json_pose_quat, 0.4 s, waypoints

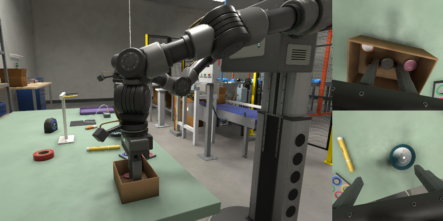R 657 -169 133, 10 -1 -100, -10 -99 0, 110. L 662 251 23, 0 0 -100, 5 -100 0, 38. Camera 746 738 293, -32 -93 -18, -95 33 1
{"right": {"position": [0.657, -0.169, 0.133], "rotation": [0.002, 0.998, -0.051, 0.049], "gripper": 0.110}, "left": {"position": [0.662, 0.251, 0.023], "rotation": [0.001, -1.000, -0.027, 0.001], "gripper": 0.038}}

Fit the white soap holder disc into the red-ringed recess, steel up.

{"right": {"position": [0.657, -0.170, 0.133]}, "left": {"position": [0.662, 0.251, 0.019], "rotation": [0.001, -1.000, -0.027, 0.000]}}
